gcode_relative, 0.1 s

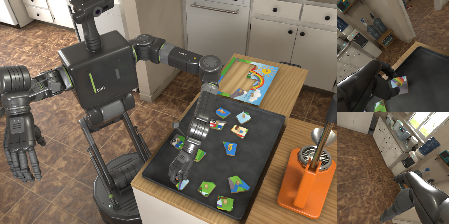R 531 -351 459, 0 0 -100, 92 -39 0, 96, tips 15 -12 123, 21 106 124, 4 106 125, -13 107 122, -28 104 102. L 533 67 49, 0 0 -100, -27 96 0, 28, tips 15 -25 125, 24 -68 125, 6 -68 126, -10 -40 66, -22 -39 59. Base. Camera 1195 -278 1102, -66 32 -68, 51 86 -8

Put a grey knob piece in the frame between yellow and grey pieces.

T2 G91 G1 X-1.3 Y0.6 Z-3.0 A0.0 B0.0 C0.0 S19.1
T2 M100 (thumb) 0.0 -4.0 0.0
T2 M100 (index) 0.0 3.7 -0.6
T2 M100 (middle) 0.0 5.0 0.0
